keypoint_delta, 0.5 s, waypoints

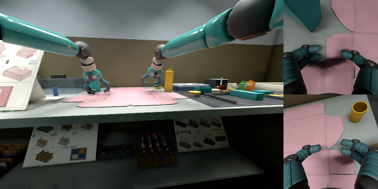R 57 68 645, -17 75 64, 99 13 11, 46, tips 0 -32 130, 12 31 130, -12 31 130. L -248 103 554, 6 89 46, 99 -10 6, 46, tips 0 32 129, 12 -31 130, -12 -30 129. Base. Head 0 12. Camera 111, 0 20 98, 100 0 0

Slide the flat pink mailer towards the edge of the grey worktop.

R501537515495497499494491511t500500500i500500500m500499500 L501503500504500499495502498t500500500i500500500m500498503 B500500500 E501500
